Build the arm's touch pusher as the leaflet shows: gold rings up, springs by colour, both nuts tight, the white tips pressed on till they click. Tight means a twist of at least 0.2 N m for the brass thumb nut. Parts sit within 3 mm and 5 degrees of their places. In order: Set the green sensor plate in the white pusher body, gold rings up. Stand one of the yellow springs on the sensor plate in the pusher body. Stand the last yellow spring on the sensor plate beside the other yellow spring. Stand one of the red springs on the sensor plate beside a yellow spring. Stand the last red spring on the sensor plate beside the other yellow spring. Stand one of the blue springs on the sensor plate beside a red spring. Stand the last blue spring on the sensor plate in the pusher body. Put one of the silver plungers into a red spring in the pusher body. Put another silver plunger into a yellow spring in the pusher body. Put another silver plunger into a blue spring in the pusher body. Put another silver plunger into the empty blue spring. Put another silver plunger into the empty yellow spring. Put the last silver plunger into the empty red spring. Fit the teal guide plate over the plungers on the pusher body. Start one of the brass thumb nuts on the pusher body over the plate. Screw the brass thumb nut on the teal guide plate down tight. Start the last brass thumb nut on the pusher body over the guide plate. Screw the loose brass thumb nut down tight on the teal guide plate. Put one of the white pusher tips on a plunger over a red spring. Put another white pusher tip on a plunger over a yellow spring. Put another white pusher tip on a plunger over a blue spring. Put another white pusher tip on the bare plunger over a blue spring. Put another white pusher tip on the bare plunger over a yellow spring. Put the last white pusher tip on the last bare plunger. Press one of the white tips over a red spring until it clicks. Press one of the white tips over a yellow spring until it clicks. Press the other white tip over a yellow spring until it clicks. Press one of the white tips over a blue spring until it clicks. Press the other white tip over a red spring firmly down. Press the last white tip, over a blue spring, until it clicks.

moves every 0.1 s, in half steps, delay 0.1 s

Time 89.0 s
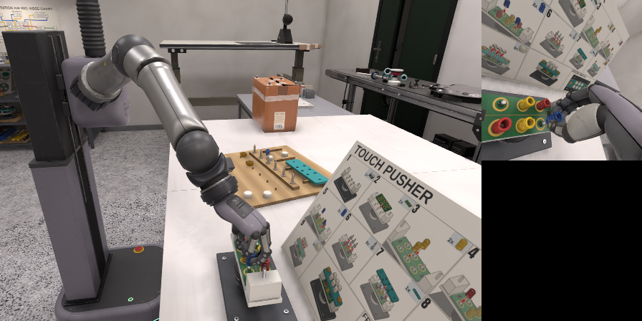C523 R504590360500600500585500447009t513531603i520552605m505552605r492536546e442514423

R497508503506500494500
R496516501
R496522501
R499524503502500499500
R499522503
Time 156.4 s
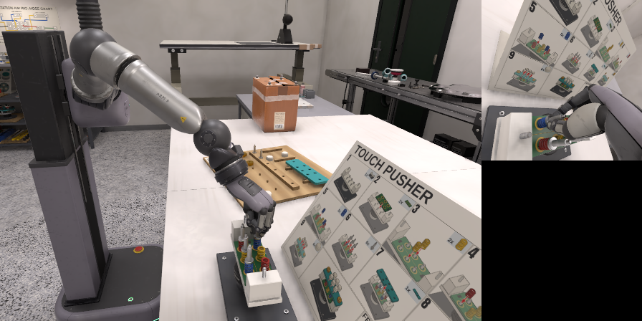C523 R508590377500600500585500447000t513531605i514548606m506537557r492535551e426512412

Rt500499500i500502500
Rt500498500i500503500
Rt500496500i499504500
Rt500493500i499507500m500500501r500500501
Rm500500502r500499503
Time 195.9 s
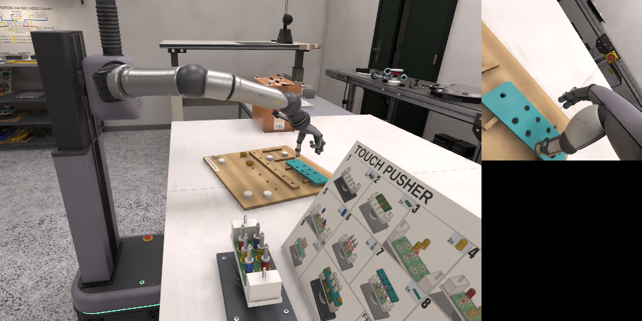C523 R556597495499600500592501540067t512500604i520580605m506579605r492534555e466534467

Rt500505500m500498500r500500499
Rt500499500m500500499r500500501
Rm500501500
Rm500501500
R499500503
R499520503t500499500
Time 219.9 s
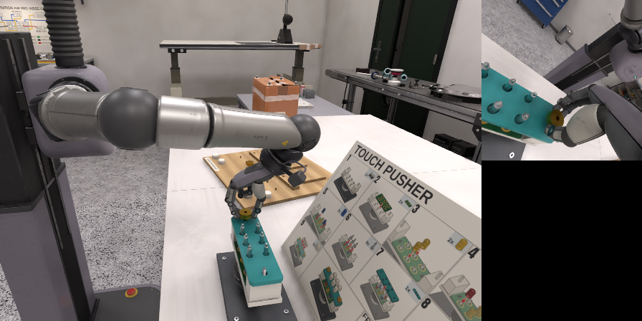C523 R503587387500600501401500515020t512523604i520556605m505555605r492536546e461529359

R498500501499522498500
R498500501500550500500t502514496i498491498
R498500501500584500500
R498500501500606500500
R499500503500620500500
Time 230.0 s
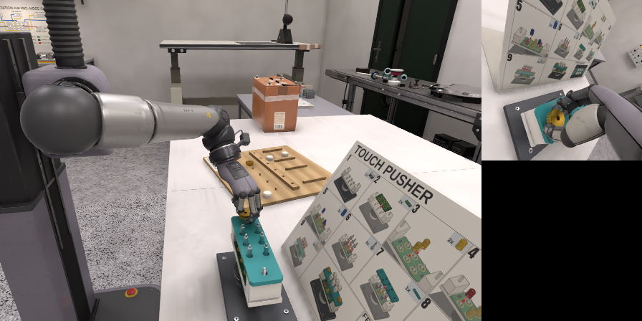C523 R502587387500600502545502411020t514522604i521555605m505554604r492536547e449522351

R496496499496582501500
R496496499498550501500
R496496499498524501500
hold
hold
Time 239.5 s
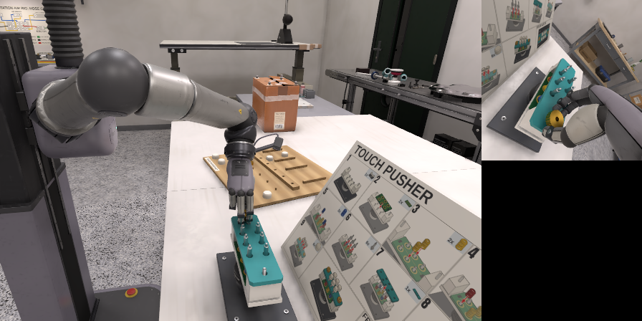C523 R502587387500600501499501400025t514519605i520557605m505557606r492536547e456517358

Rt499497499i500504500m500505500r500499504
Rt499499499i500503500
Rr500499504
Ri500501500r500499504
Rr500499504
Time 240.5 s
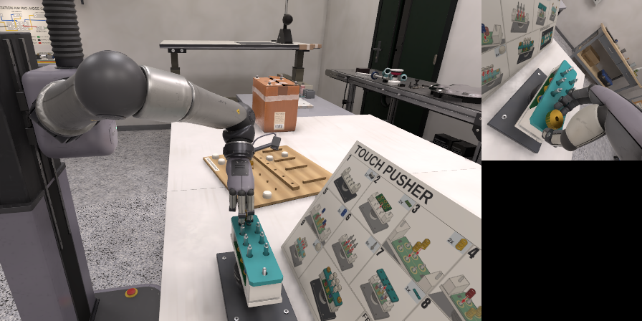C523 R502587387500600501512501401032t513517604i520561605m505562606r492534555e454518356

R498498501499398498500
R498498501499384498500e415560426
R497498503499380498500
R499500503500378500500
R499500504499378498500
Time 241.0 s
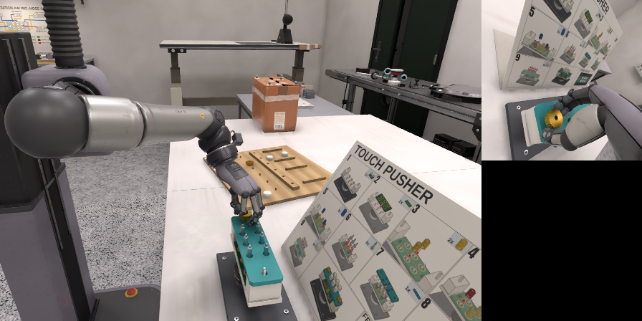C523 R502587387500600501583501445032t513517604i520561605m505562606r492534555e435533340

R499500504499378498500e396654475
R499500503499378498500
R499500498497378499500
R499498498499378496500
R502498499499378496500e501504502
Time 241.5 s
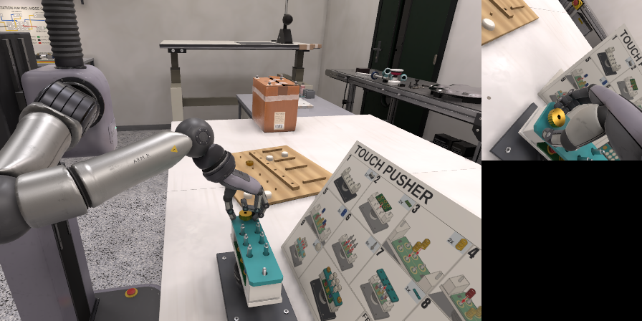C523 R502587387499600500593501536032t513517604i520561605m505562606r492534555e419555338

R503498501499376498500
R501498502499376498500
R501498502502376499500
R500496500502378499500e583380513
R500496500501378497500
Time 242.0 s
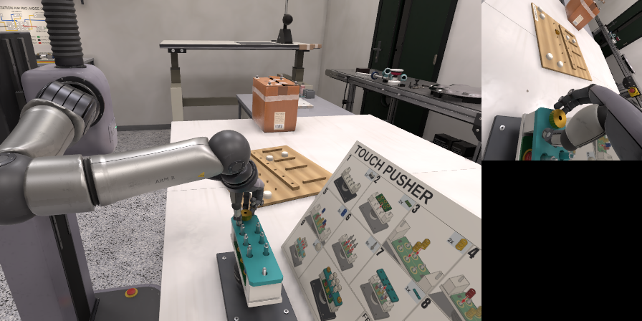C523 R502587386499600499525501597032t513517604i520561605m505562606r492534555e430540338

R499496504501378497500
R500496506502378499500
R500498506502378499500
R500498506500378500500
R499498504500378500500
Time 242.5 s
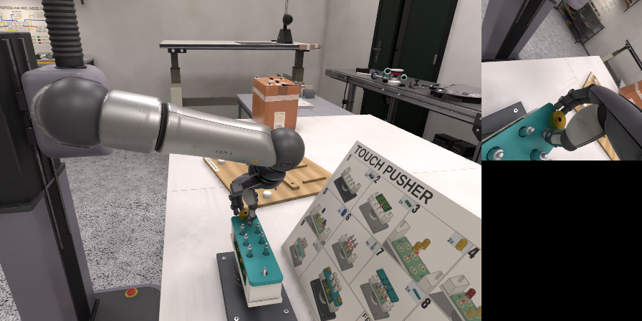C523 R502587387501600500436500577032t513517604i520561605m505562606r492534555e451523352

R499498503500380500500
R499498503500396500500
R499498503500418500500
R500498500500452500500
R498498501500478500500
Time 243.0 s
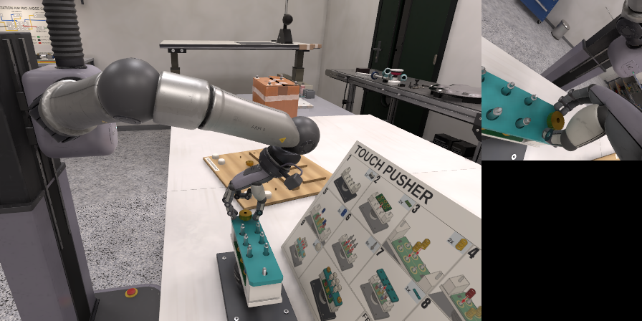C523 R502587387500600501401500514032t513517604i520561605m505562606r492534555e461520362

hold
hold
hold
Rt500504500i500496500m500494499
R499500503
Ri500496501m500495500
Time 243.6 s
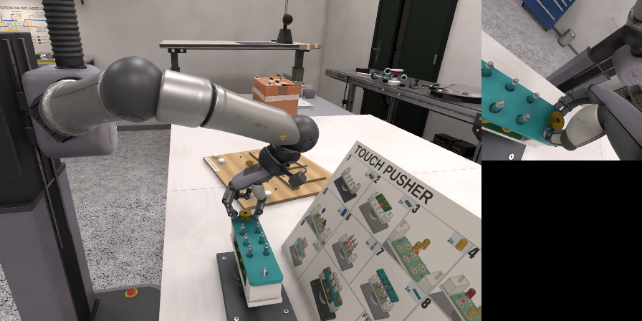C523 R502587387500600501401500511026t513519604i520558605m505557605r492534555e461519363

Rt500499500i500498500m500499500
Rt500503500i499499500m500499500
Rt500509498i499497498m500497498r500500498
Rt501515496i499495498m500494497
Rm500495498r500500497
R498498501t501514496i499495499m500494498
Rt501513497r500500498
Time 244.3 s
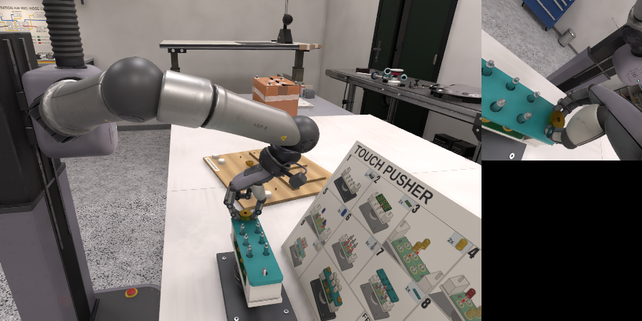C523 R502587387500600501401500511020t513522604i519555604m505555604r492534552e461520363

R498498501500512500500r500500498
R498498501500534500500r500500498
R498500501500564500500
R498500501499594498500i500495499r500500498
R498498501500612500500
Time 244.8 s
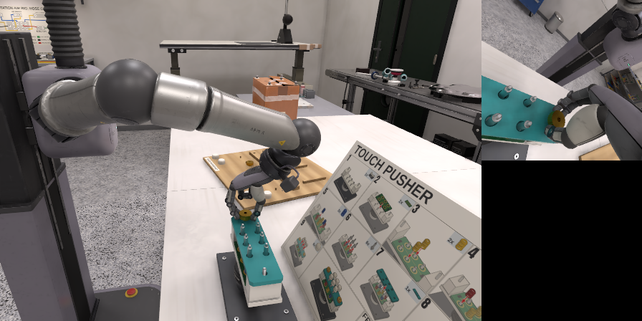C523 R502587387501600500410500544020t513522604i519555605m505555604r492534550e458521359

R498498501500620500500
R498500501501622502500m500493498r500501499e418532429
R498500501500622500500
R497500499500622500500
R497500499502622499500
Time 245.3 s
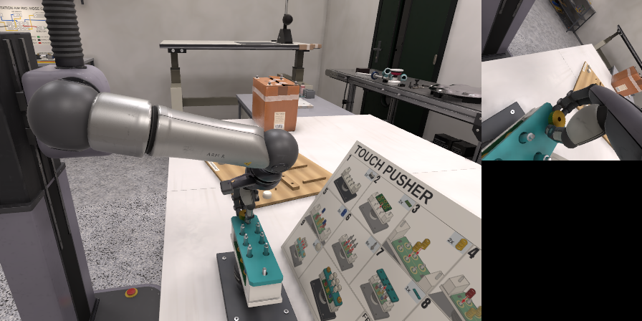C523 R502587387500600499483501598020t512524604i520555605m505557605r492535548e440528344

R499500503502622499500t503511497i499494498m500490496r500501499e399632453
R501500504502622499500
R502500499500624500500
R502500499499624498500
R501500497499624498500
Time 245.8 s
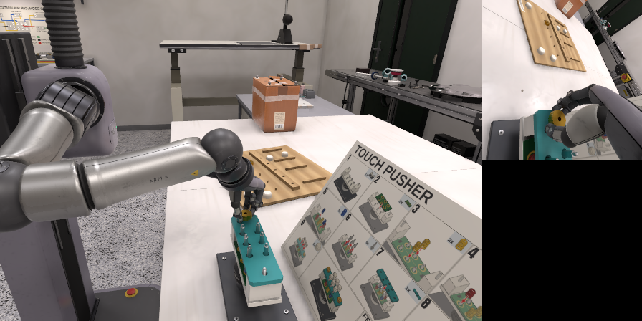C523 R502587387499600500570501572020t514524604i520555605m506557605r492536547e422552337

R499500498499624498500
R499500498499624498500
R499498498499622498500
R499498498499622498500
R499498498498624501500
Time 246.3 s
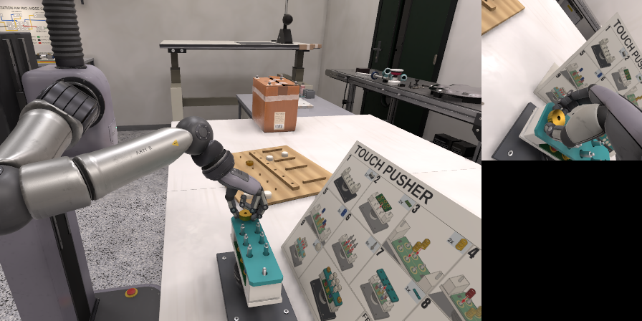C523 R502587388500600501599501485020t515524604i521556605m506557605r492536547e425547337

R499498498498624501500t498510497i498493498m499491497e608360536
R499498496496624499500
R499498496496624499500
R497498497496624501500
R495498498498612501500
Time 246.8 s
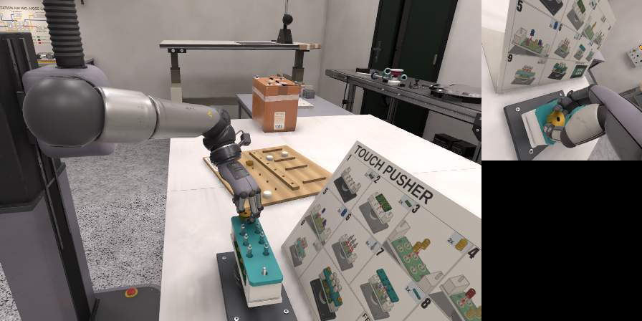C523 R503588387501600502544501410020t515522604i520554604m505555604r492536547e448521350

R496498499498594501500t498513497i499495499m500494498
R494498500498566501500
hold
R494498500499514503500
hold
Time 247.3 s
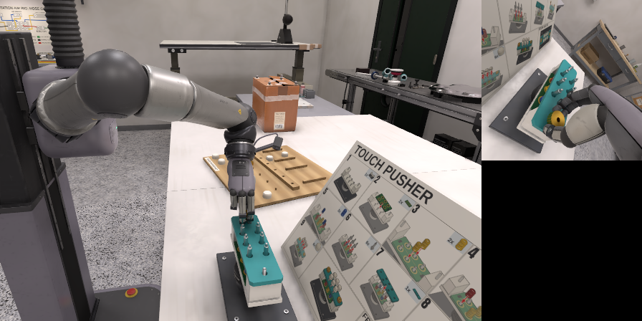C523 R503588387501600501499501400020t515522604i520554605m505555605r492536547e456517358

Rt497513496
hold
Rt499507498i500498499m500497499
Rt501500500i500499500m500499500
Rt500499500i500502500m500501500
Rt500498500i500503500m500503500
R496498501498498501500t499497500i500504500m500504500
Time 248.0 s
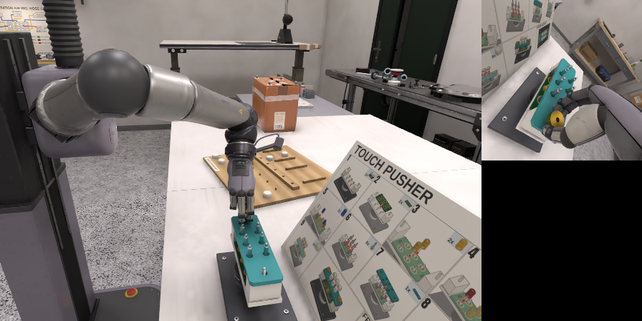C523 R502587387501600501498501400024t515519604i520556605m505556605r492536547e456517358

hold
Rm500502500
Ri500501500m500502500r500499502
Rt499500500i500502500m500502500r500499504
Rt498500500r500499504
R498498501500488500500m500501500r500499505
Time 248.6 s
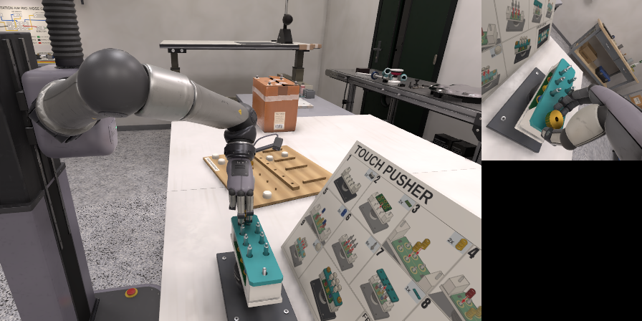C523 R502587387500600500499500400031t514517604i520560605m505561605r492535550e456517358

R498498501500466500500r500499504
R498498501500436500500i500501500r500499504e466516463
R498498501500408500500r500500502
R498500501500390500500
R499498503499380498500
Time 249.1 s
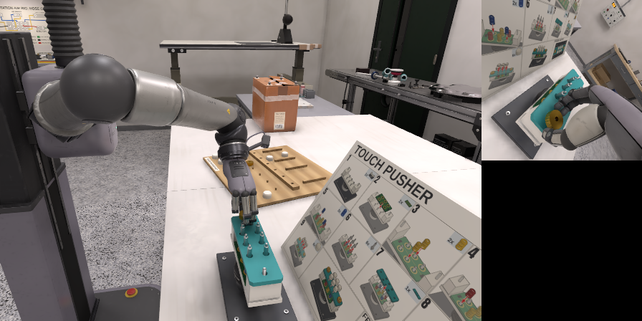C523 R502587387500600501541501409032t513517604i520561605m505561605r492534555e447521349

R499498503499378498500
R499498504499378498500
R499500504499378498500e393662465
R499500504499378498500
R499500498497378499500
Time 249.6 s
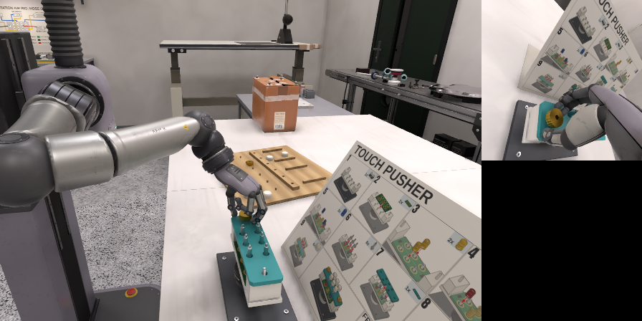C523 R502587387500600501598501480032t513517604i520562605m505561605r492534555e424550337

R499500498499378498500
R500500500499378498500e486522503
R500500500499376498500
R503498501501376497500
R501498502501376497500
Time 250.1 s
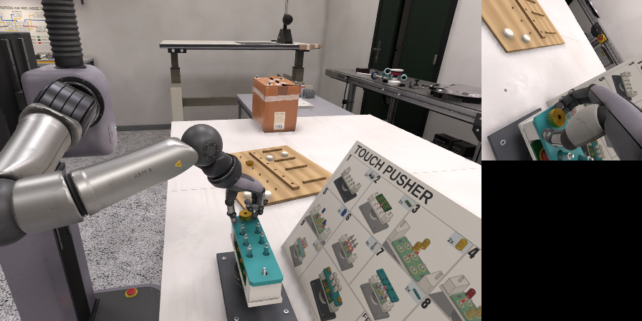C523 R502588387499600500573501568032t513517604i520562605m505561605r492534555e422553338

R501496502501378497500
R500496500499378498500e589370524
R501496502499378498500
R500498506502378499500
R500496506502378499500
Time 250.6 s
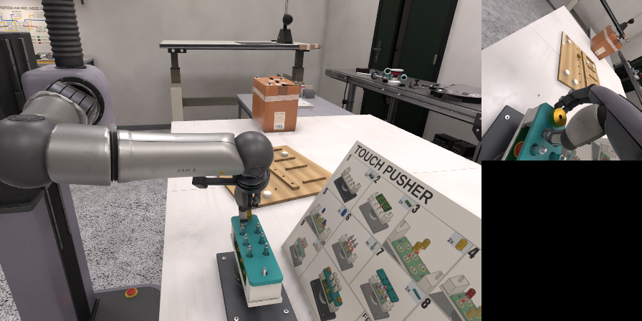C523 R502588386500600499487501599032t513517604i520562605m505562605r492534555e441528344

R499496504502378499500
R499498504502376499500
R499500504500378500500
R499500504500388500500
R499498503500406500500
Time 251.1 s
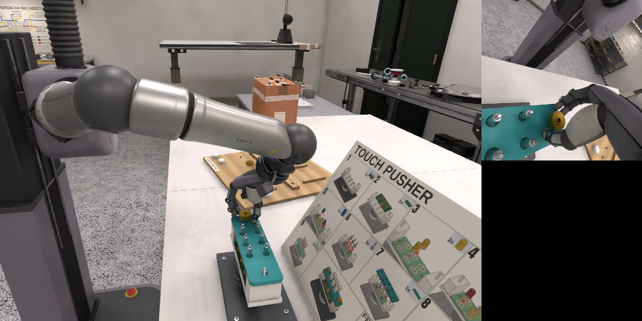C523 R502588387501600501412500547032t513517604i520562605m505561605r492534555e459520359

R498498501500436500500
R498498501498466501500
hold
hold
hold
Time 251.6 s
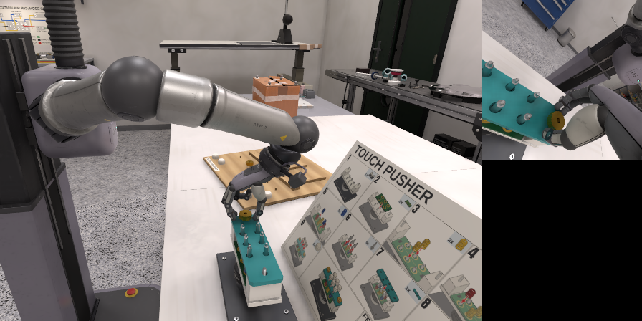C523 R502587387500600500401500511032t513517604i520562605m505561605r492534555e462519363

Rt500505500i500497500m500496500
hold
Ri500496500m500496500
Rt500499500i500497500m500496500
Ri500497500
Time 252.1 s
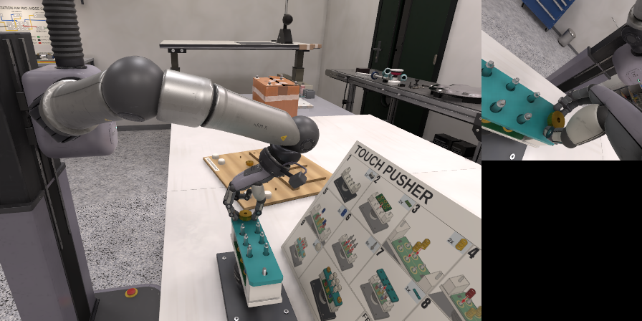C523 R502588387500600500401500512025t513519605i520557605m505556605r492534555e462519363

Rt499500500i500499501m501500500
Rt500507499i500499500m500498499
Rt501513497i499497499m500496498r500500498
Rt501517496i499495498m499494498
Rt501515496m500493498r500500497
Rt501515496i500495499m500492498
Rr500500498
R498498501500512500500t500515496r500500498
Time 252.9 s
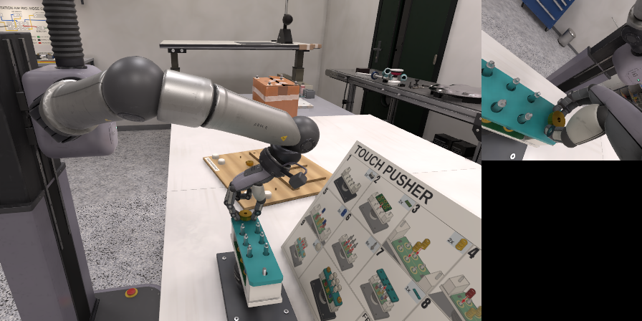C523 R502588387500600500401500512020t513522604i520555605m505555605r492534552e462519363

R498498501500534500500r500500498
R498498501500564500500
R498500501499592498500m499492497r500500498
R498498501500612500500
R498498501502620499500e431524431
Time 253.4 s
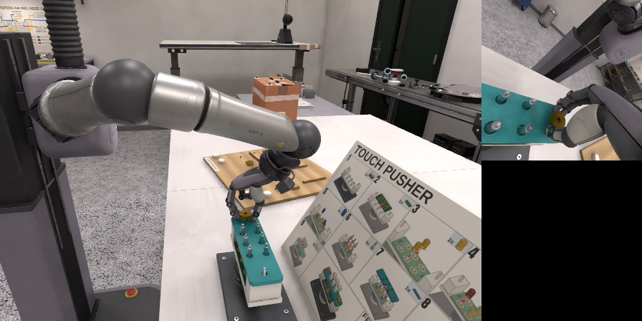C523 R502588387500600500415501552020t512523604i520554605m505556605r492534549e456521356

R498498501502622499500t502514496m500491496r500501499
R498500501500622500500
R500500500500622500500
R500500500500622500500t502512496m500489496r500501499
R501500502502620499500e397638453
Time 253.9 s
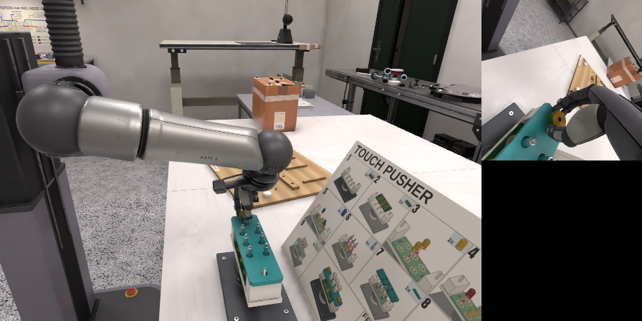C523 R502588387500600499492501600019t512525604i520555605m505558605r492535548e435532341

R501500502502622499500e409640475
R502498499501624497500
R502498499499624498500
R501498497500624500500
R499498498500622500500e484516501
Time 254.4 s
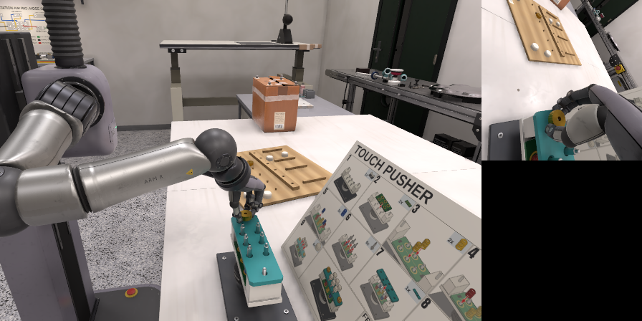C523 R502588387500600500576500564020t513524604i521556605m506557605r492536547e420554337

R499498498500622500500
R499498498497624499500t500512497i498493498
R499498498497624499500
R499498498497624499500
R499498496498624501500
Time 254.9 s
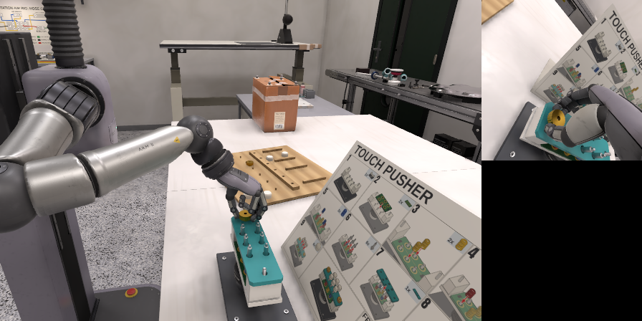C523 R502588388500600501597501475020t514524604i520556605m506556605r492536547e429542338

R499498496498624501500
R497498497496624501500
R497498497496624501500
R495498498496612501500i499495499m499492497
R496498499496594501500
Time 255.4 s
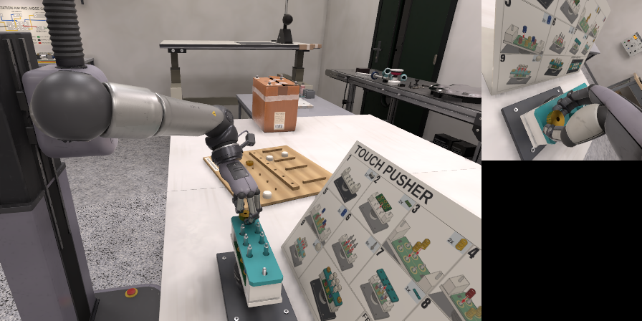C523 R503588387501600502536501407020t515522605i520554605m506554605r492536547e451519353

R496498499499566503500t498515496
R496498499499536503500
hold
R494498500
hold
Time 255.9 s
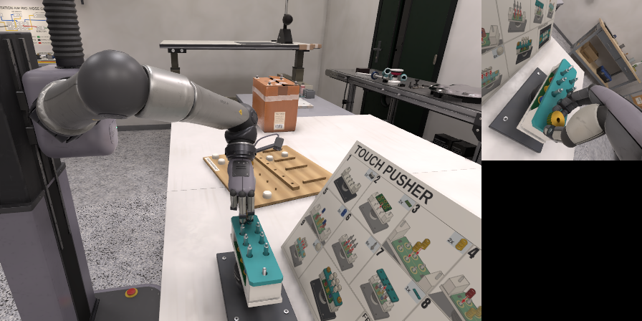C523 R503588387501600501499501400020t513522605i519554605m505554605r492536547e456517358

hold
Rt499508498i500498499m500497499
Rt499500500i500499500m500499500
Rt500498500i500501500m500501500
Rt500498500i500503500m500503500
Rt500497500i500504500m500504500
Rt499497500i500505500m500505500r500499502
Rr500499504
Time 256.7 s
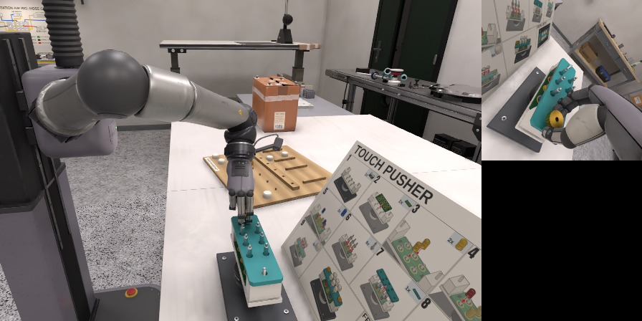C523 R502588387500600501499501400028t514518605i520558605m506558605r492536547e456517358

Rt499499499r500499505
Ri500501500m500501500r500499505
Rt499501500m500501500r500499504
Ri500501500
hold
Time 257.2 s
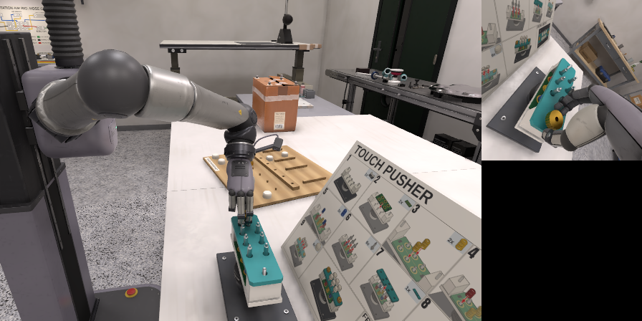C523 R502588387500600501499501400032t513517604i520561605m506561605r492534554e456517358

R499498503500488500500r500500501
R499498503500466500500
R500498500499436498500
R498498501499408498500e442526442
R498498501500388500500
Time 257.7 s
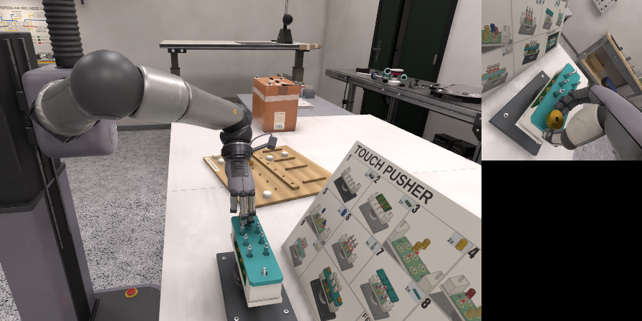C523 R502588387500600501525501403032t512517605i520562605m506562605r492534555e451518353

R498498501500380500500
R499498503499378498500
R498498505499378498500
R498500505499378498500e390662464
R499500503497378499500
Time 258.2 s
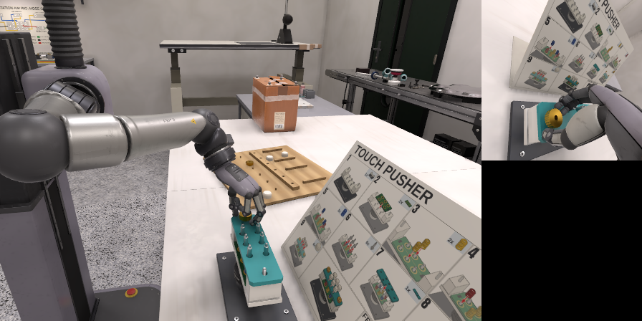C523 R502587387499600501592501462032t512517605i520562605m506562605r492534555e428544338

R499502498497378499500
R501500497499378496500
R502498499501378497500e486522503
R500498500499378498500
R501498502499378498500
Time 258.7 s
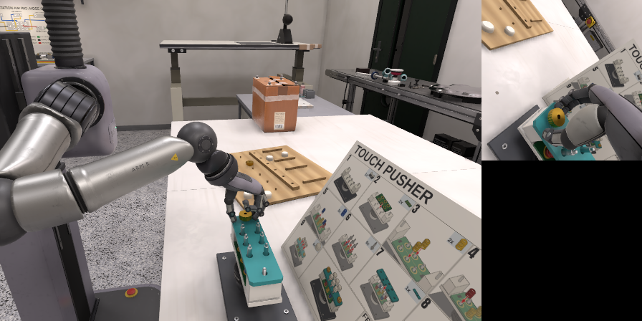C523 R502588387499600501585500553032t512517605i520562605m505562605r492534555e420555338

R501498502499376498500
R501498502501376497500
R500498500502378499500e589370524
R503496501502380499500
R502496506502378499500
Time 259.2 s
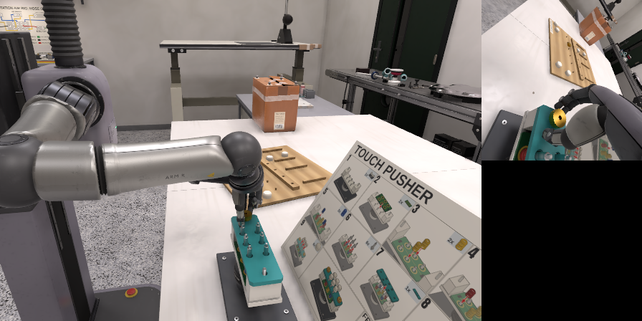C523 R502588386500600499507501600032t512517605i520562605m505562605r492534555e437532341

R500496506502376499500
R500498506502376499500
R499498504502378499500
R499500504500378500500
R499498503500388500500
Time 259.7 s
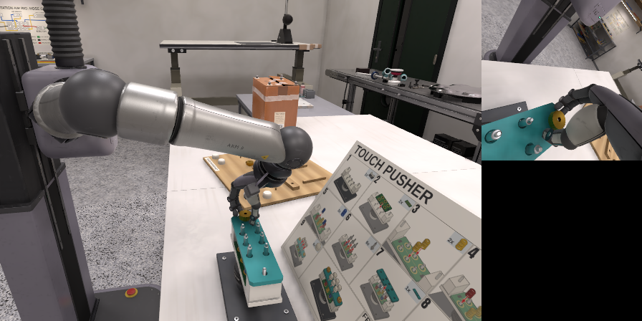C523 R502588387500600500422500563032t512517605i520562605m505562605r492534555e457521357

R499498503500406500500
R499498503500436500500
R498498501500466500500
hold
hold
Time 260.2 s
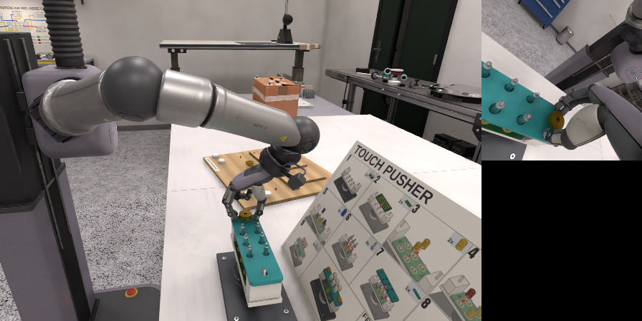C523 R502587387500600501401500512032t512517605i520562605m505562605r492534555e461519363

hold
hold
Rt500505500i500496500m500495500
hold
R499500503t500505500i500496500m500495500
Rt500501500i500496500m500496500
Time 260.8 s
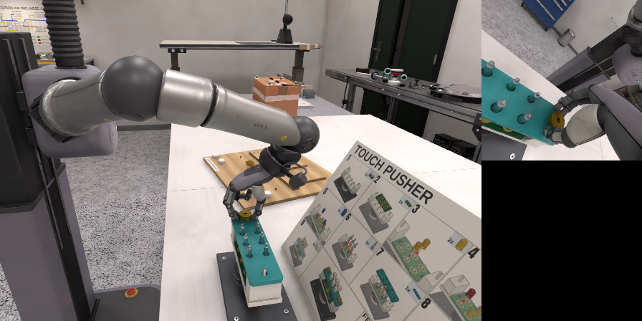C523 R502588387500600501401500512024t512521605i520558605m505557605r492534555e461519363

Rt500502499i500501500m500499500
Rt501508498i500499500m500498499r500500499
Rt501514497i499497499m499495498r500500497
Rt501516495i499494498m499493497
R496498501t501515496
Rt501515496i500495499m500492497r500500498
R496498501499512498500r500500498
